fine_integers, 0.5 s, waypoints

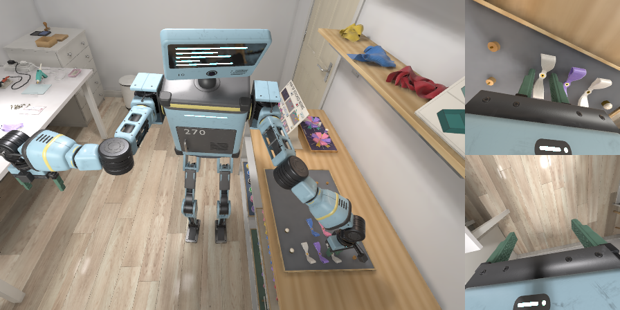R 376 -580 227, 0 0 -100, 0 100 0, 110. L 503 564 20, 0 0 -100, 21 -98 0, 30. Base. Camera 929 58 969, -72 6 -69, 1 100 8
37590,-58020,22683,-6,31411,-46,11000,50273,56449,2008,31225,3287,-65,3029,0,0,0

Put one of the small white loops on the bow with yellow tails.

37589,-58021,22681,-6,31411,-47,11000,50278,56448,1906,31227,3277,-62,0,-4,0,0
